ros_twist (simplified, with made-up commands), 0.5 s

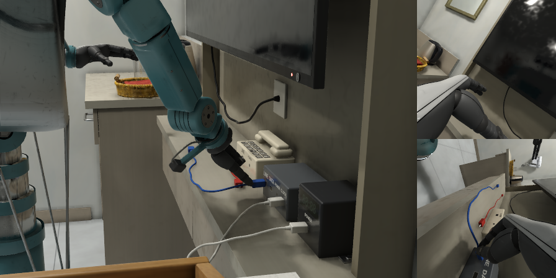R 383 -469 45, 60 -30 -74, 43 90 -1, 0, tips 18 37 124, 19 51 125, 7 45 63. L 378 138 228, 47 -86 -18, -88 -45 -12, 96, tips 15 12 123, 21 -106 124, 4 -106 125. Base. Camera -256 -1346 405, 51 82 -25, 85 -53 0

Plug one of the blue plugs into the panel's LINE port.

right_twist: {linear: {x: 0.005, y: -0.003, z: 0.001}, angular: {x: 0.00, y: 0.00, z: 0.00}}
right_gripper: {position: 0.000}
right_thumb: {thumb_x: 0.000, thumb_y: 0.000, thumb_z: 0.000}
right_index: {index_x: 0.000, index_y: 0.000, index_z: 0.000}
right_middle: {middle_x: 0.000, middle_y: 0.000, middle_z: 0.000}
left_twist: {linear: {x: 0.000, y: 0.000, z: 0.000}, angular: {x: 0.00, y: 0.00, z: 0.00}}
left_gripper: {position: 0.096}
left_thumb: {thumb_x: 0.000, thumb_y: 0.000, thumb_z: 0.000}
left_index: {index_x: 0.000, index_y: 0.000, index_z: 0.000}
left_middle: {middle_x: 0.000, middle_y: 0.000, middle_z: 0.000}
cmd_vel: {linear: {x: -0.001, y: 0.000}, angular: {z: -0.001}}
